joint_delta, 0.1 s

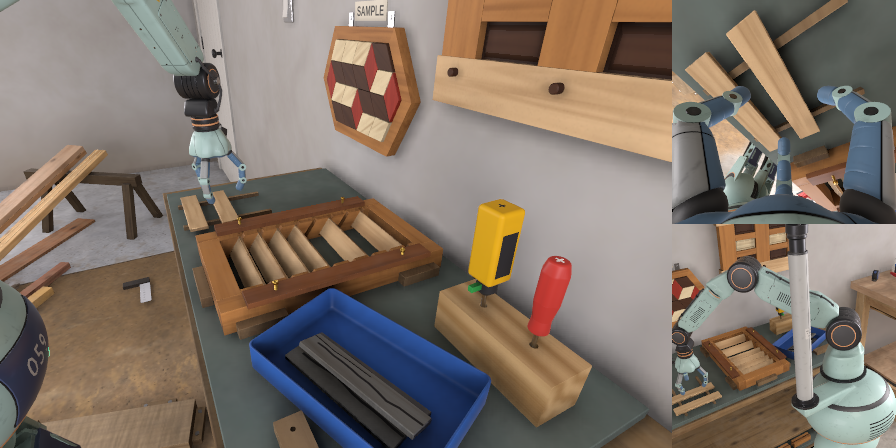R joints -47 53 82 -8 41 114, 391 435 842, 3 0 -100, 49 -87 1, 85, tips 0 -50 147, 44 25 146, -44 25 147. Torso joints 303. Base. Camera 268 -468 1207, 39 79 -47, 90 -44 0

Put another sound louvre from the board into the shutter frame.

R499520492495487511501t500500500i501501501m500500500
